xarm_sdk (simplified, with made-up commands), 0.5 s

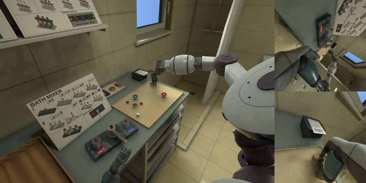R 895 -575 817, -1 0 -100, 74 -67 0, 11, tips 24 35 133, 26 79 135, 9 54 90. L 503 179 972, 7 -85 52, -45 44 78, 119, tips 21 14 152, 30 -130 154, 6 -130 154. Base. Camera 236 388 1504, 56 -61 -56, -75 -67 -1
right.set_servo_cartesian([894.5, -574.6, 816.7, -179.7, 0.3, 48.0])
right.set_gripper_position(81)
right.move_thumb(24.3, 34.8, 132.8)
right.move_index(26.2, 79.5, 135.1)
right.move_middle(8.6, 53.7, 90.4)
left.set_servo_cartesian([503.1, 178.6, 972.4, 56.1, -20.3, 17.9])
left.set_gripper_position(850)
left.move_thumb(21.4, 13.6, 151.9)
left.move_index(29.9, -129.6, 153.6)
left.move_middle(5.8, -130.1, 154.5)
base.move(0.0, 0.0, 0.0)

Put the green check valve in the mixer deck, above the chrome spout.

right.set_servo_cartesian([894.4, -574.7, 816.8, -179.7, 0.3, 48.0])
right.set_gripper_position(29)
right.move_thumb(24.3, 39.3, 133.1)
right.move_index(27.3, 73.3, 135.2)
right.move_middle(8.4, 54.2, 93.2)
left.set_servo_cartesian([503.0, 178.3, 972.1, 56.1, -20.3, 17.9])
left.move_thumb(21.4, 13.5, 151.9)
base.move(-0.1, -0.1, 0.0)
